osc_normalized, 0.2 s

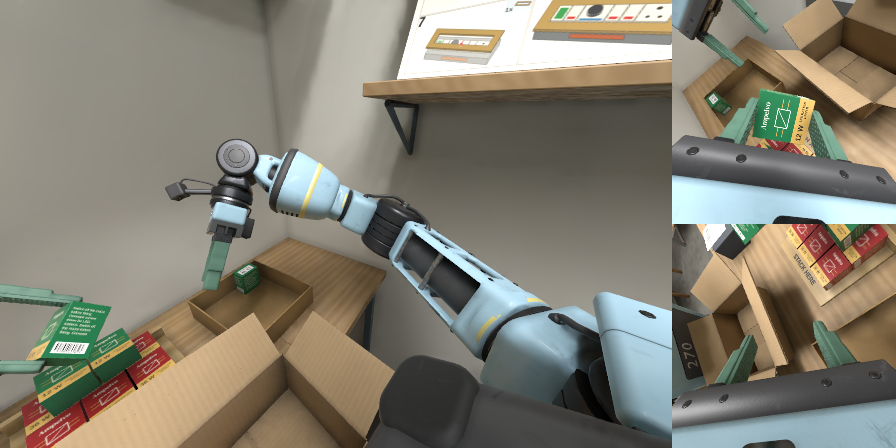R 538 -155 221, -26 56 -79, 88 -20 -43, 71. L 569 19 231, -33 -77 -55, -66 61 -44, 62. Base. Camera 183 -69 469, 59 -68 -44, -75 -66 0

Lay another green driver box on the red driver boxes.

[-0.107, -0.259, -0.073, -0.104, -0.037, -0.198, -0.30, 0.011, 0.010, -0.056, 0.128, 0.048, 0.166, 0.02, 0.000, 0.000, 0.000]
